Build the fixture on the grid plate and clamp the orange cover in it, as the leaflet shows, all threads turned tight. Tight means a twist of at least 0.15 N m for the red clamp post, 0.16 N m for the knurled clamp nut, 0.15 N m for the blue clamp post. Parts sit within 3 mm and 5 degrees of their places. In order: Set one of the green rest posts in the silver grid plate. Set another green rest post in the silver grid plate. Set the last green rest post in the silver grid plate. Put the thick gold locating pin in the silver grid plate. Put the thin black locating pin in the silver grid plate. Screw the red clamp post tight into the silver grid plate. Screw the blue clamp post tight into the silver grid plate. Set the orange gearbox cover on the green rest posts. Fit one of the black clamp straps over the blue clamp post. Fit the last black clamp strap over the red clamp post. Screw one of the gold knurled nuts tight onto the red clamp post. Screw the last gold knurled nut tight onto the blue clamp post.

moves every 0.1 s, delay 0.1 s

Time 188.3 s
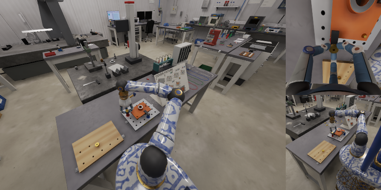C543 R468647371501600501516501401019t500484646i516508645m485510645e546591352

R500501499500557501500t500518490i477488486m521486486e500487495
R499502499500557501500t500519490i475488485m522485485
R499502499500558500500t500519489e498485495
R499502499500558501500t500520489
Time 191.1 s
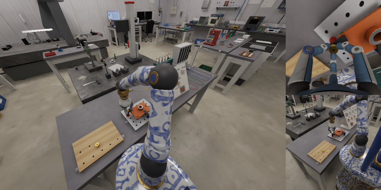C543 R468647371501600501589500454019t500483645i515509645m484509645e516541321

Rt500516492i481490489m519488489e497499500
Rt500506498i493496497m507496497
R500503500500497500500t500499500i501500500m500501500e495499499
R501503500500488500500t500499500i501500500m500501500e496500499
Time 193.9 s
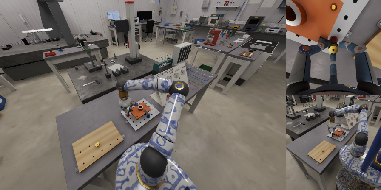C543 R468648371501600501424502435034t500475646i522513646m479512647e544574345

R500500499500445500500e504519508
R500500500500445499500
R500500500500446499500e501518507
R500500500500446499500
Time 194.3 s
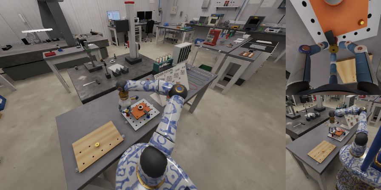C543 R468648371501600501493501400034t500475646i522513646m479512647e546582348

R500499500500446500500e501517506
R500499500500446500500
R500500500500446500500e500517506
R500500500500446499500
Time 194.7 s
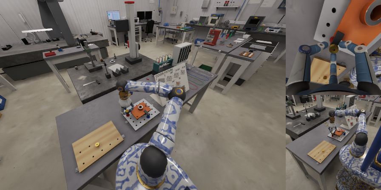C543 R468648371501600501565500424034t500475646i522513646m479512647e547589351

R500500500500449499500
R500500500500467500500e499509503
R500500499500487500500
hold
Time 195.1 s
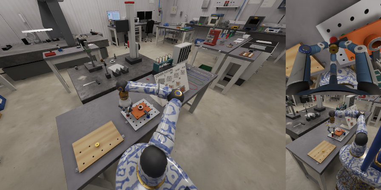C543 R468648371501600501596499473034t500475646i522513646m479512647e547594352

hold
Rt500502500i498499500m502499500
R500499501500501500500t500504500i496498500m504498500
Rt500504500
R500499500500503500500t500504500i496498500m504497500
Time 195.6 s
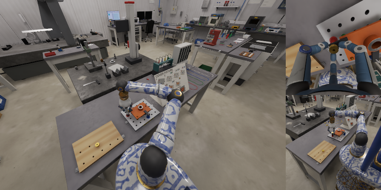C543 R468648371501600501596499473031t500477646i521512646m480512647e546594353

R500500499500511500500t500504500i496498500m504498500
R500500500500520500500t500499500i499500500m501499500
R500500500500535500500t500506497i491495496m509495495e499493498
R500500500500548501500t500512494i483490491m517490490
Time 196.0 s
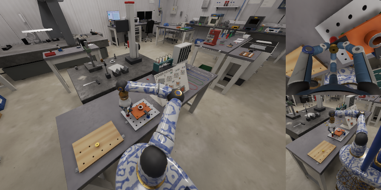C543 R468648371501600501591499459024t500481646i518510647m483510647e546593352

R500500500500554501500t500519490i476486484m525485483
R500500500500555501500t500521488i472485479m528483479e500486495
R500500500500556500500m527483480
R500499500500556500500i472486480e498483494
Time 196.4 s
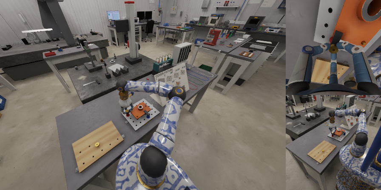C543 R468648371501600501540501408019t500483645i516508645m486510645e547587350

R500499500500556500500t500522487i471486479m528482479
R500499500500556501500i470485479m528482478e498483493
R500499499500556500500
R500499499500556500500e497482492
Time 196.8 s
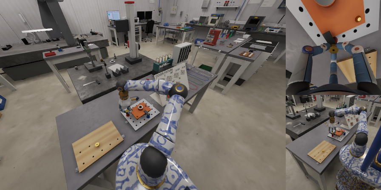C543 R468648371501600501462501408019t500483645i516508645m486509645e546580347

R499499500500555500500
R500499500500555501500e495482491
R499500500501556500500
R500500500501555500500e492481490
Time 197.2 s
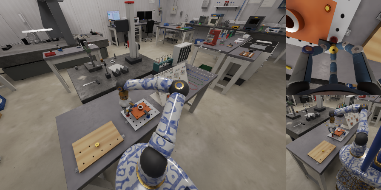C543 R468648371501600501407501463018t500483645i516508645m485509645e543572344

R499500500500556500500
R500500500500556501500e491481489
R500500500500555501500
R500500500501555501500e489481488
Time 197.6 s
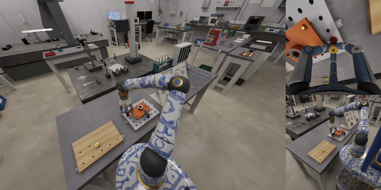C543 R468648371501600501409501541018t500483645i515508645m485509645e539563339

R499500500501556500500
R500500500500556500500e485481488
R500500500500556500500
R500500501501555501500e485484487
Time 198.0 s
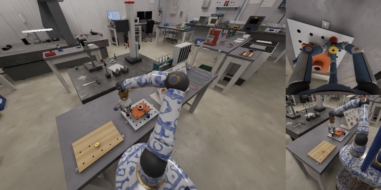C543 R468648371501600501467500594018t500483645i515508645m485509645e534555334

R500500500501556500500t500523486i470486479
R500500500500556500500e483486487
R500500501500556500500
R501500501501556500500e484487488
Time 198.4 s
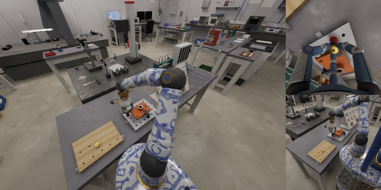C543 R468648371501600501544499590018t500483645i515509645m485509645e527548329

R501500501501556500500t500523486i470484478m531483477
R501500501501555500500
R501500501501555500500e485492489
R501500501501556500500
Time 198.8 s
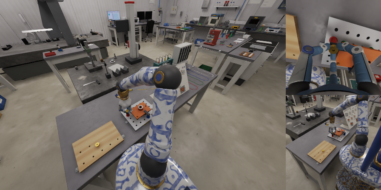C543 R468648371501600501595499530018t500483645i515509645m485509645e519543324

R501501501500555500500
R501501500500552500500e479492488
R501500501501534500500
hold
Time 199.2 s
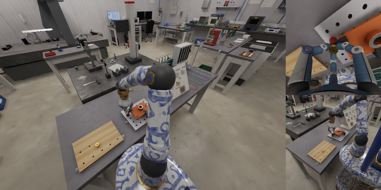C543 R468648371501600500593499462018t500483644i515509645m485509645e512540320

hold
hold
R501500500500498500500t500512494i484491491m517490490
R501500500500496500500t500499500i500499500m501500500e496499498
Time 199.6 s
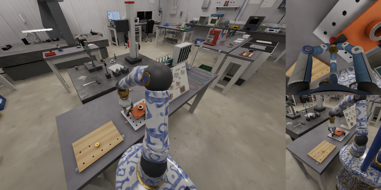C543 R468648371501600501583500444018t500484644i515509645m484509645e510539318

R501500500500487500500i501500500m500501500e495498498
R501501500500476500500t500499500i501501500m500501500
R501501500500463499500t500499500i501501500m499501500
R500500500499451499500t500498500i502501500m499501500
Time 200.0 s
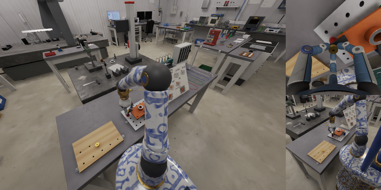C543 R468648371501600501591500459023t500481645i516510646m482510646e510539318

R500500500499446499500t500498499i503501500m499502499e513505508
R500500500499445500500t500498499
R500500500500445500500t500499500i502501500m498502500
R500500500500445500500e515506508
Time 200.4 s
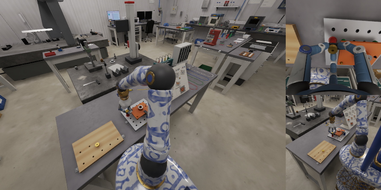C543 R468648371502600501595498532028t500478645i518511645m481511646e514541320

R500500499499445500500t500499501i502501500
R500500500499445500500t500498501m498501500
R499499500499445500500t500497501i502501501e517510512
R500499500500445500500i502501501m499501500
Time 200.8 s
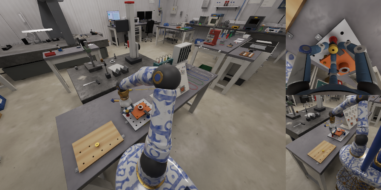C543 R468648371501600501544499590031t500477645i520512646m479512646e520543324

R501500500500444500500t500498501m499500501e519513513
R500500499500445499500
R499500500499445499500e518517515
R499500500499445500500
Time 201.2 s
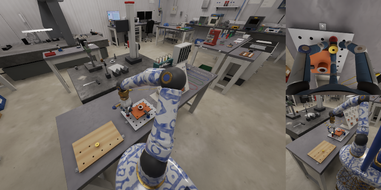C543 R468648371501600502466499594035t500474646i522513646m478513647e527548329

R500500500499445500500
R500500499500445500500e516518514
R500500499500445499500
R500500500500445499500e514521514
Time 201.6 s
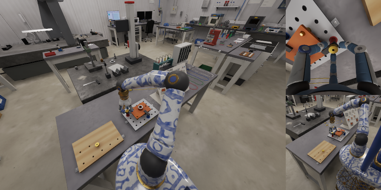C543 R468648371501600501409500542035t500474647i522513646m477513647e535555335

R500500500500445500500
R500499500499445500500
R500499500499445499500e510521512
R499500500500445499500
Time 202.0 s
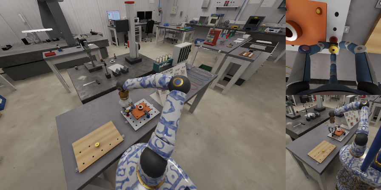C543 R468648371501600501407501464035t500474647i522513646m477513647e540564340

R500500500500445500500
R500500500500445500500e508520510
R499500500500446500500
R499500500500446500500e505520510
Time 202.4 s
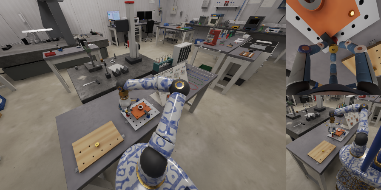C543 R468647371501600501461501408035t500474647i522513646m477513647e544572344

R500499500500444499500
R500500500500445499500e503519508
R500500500500445500500
R500499500500445500500e503524509
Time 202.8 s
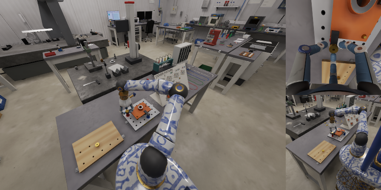C543 R468648371501600501537500407035t500474647i522513646m477513647e546581348

R500499500500445499500e502526510
R500500500500448499500
R500500500500466500500
R500500500500487500500
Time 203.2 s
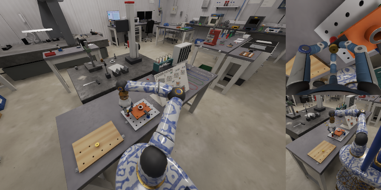C543 R468648371501600501592499460035t500474647i522513646m477513647e546590351

R500500500
hold
Rt500503500i498499500m503498500
Rt500505500i496498500m505497500
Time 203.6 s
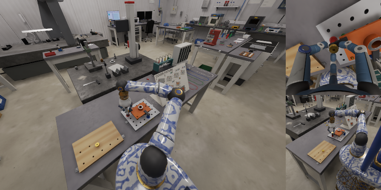C543 R468648371501600501596499471035t500474647i522513646m478513647e546590351

Rt500505500
R500500500500501500500t500505500i496497500m505497500
R500500500500503500500t500505500i496497500m504498500
R500500500500511500500t500502499i497498499m504498498
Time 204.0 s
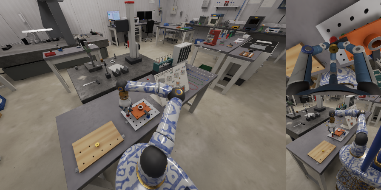C543 R468648371501600501595499470024t500480647i518511647m482510647e546590351

R500500500500521500500t500508496i489493494m513493493e500497499
R500500500500535500500t500510495i486492492m515491491
R500500500500548500500t500510495
R500500500500554501500t500512494i482493491m516488490e499484494
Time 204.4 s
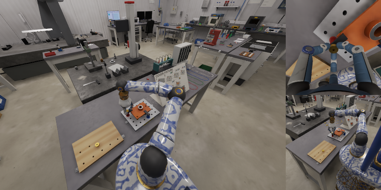C543 R468648371501600501577499437020t500483646i517508646m485510646e546588351

R500500500501556501500t500515492i478491487m520486487
R500500500500556500500t500518490i475489484m523484484e498484494
R500499499500556500500t500519489i474488483m524483482
R500499500500557500500i474488483m525483482e496482493
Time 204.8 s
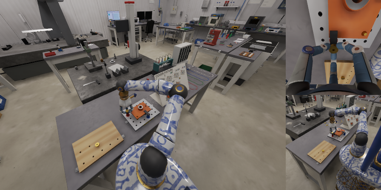C543 R468648371501600501508501400019t500483645i516508645m485510646e546581348

R500500499500557500500t500520489i473488483
R500500500500556501500i473488482m525482481e495482491
R500499499501556500500
R499499499500556500500e493480490
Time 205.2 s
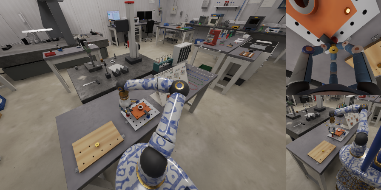C543 R468648371501600501433501426019t500483645i516508645m485509646e544573345

R499500500500556500500
R500500500500556501500e492481490
R500500500501556500500
R500500500500556500500e489481488
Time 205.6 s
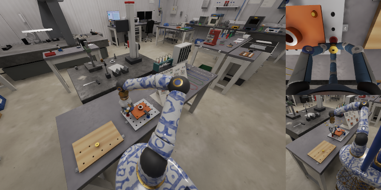C543 R468648371501600501400501497019t500483645i515508645m485508646e540564340

R500500500500556500500
R500500500500557501500e488482488
R500500500501556501500
R500500500501556500500e485482487
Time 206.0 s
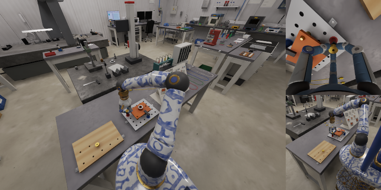C543 R468648371501600501429500570019t500483645i515508645m485508646e535556335

R500500500500556500500
R500500501500556501500
R500500501501556501500t500521488e483486487
R500500500501556500500
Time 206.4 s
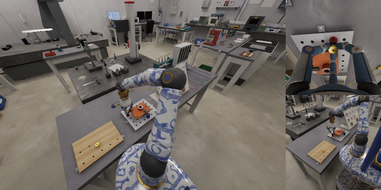C543 R468648371501600501502499600019t500483645i515508645m485508646e528549329

R501500500500556500500
R500500501500556500500e484490489
R501500501501555500500
R501500501501556500500e485492490
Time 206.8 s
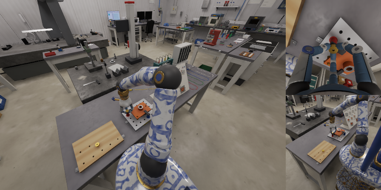C543 R468648371501600500573499568019t500483645i515508645m484508646e520543324

R500500500501556500500
R501500501501556500500t500522487i473488482m527482480
R501501501501556500500e488495493
R501500501501556500500
